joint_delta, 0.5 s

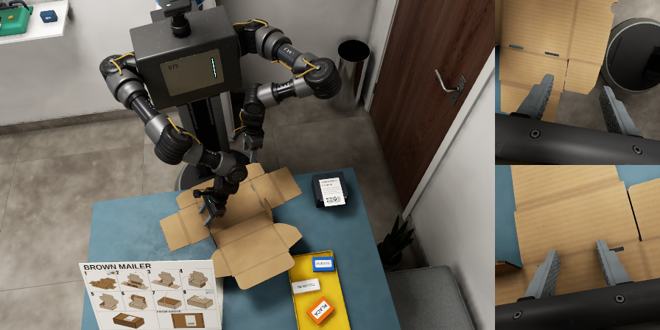R joints 88 -16 -133 69 -83 7 79, 515 -114 17, 6 -55 -84, -99 -11 -1, 48. L joints 104 22 -113 141 -61 -16 118, 371 123 141, 13 -20 -97, -99 -9 -11, 60. Torso joints 804. Base. Camera 1265 -56 1489, -53 10 -84, 29 95 -7

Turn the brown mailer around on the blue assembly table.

R527501493532514520518515 L426280421479415299721500 T498
